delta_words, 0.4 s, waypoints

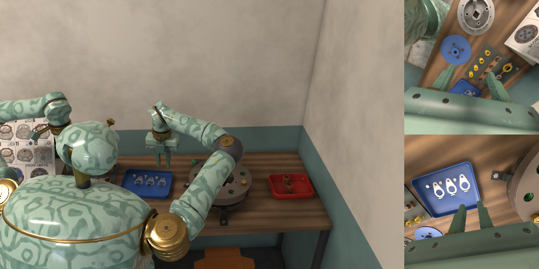R -127 867 1121, 0 100 -1, 99 0 -11, 24. L -435 786 1026, 0 100 0, -41 0 91, 66. Base. Camera 991, 1 55 84, 100 -2 0

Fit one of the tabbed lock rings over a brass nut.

R left 16 down 74 away 4 ccw 3 tipleft 1 L right 0 tipaway 0 B500501500
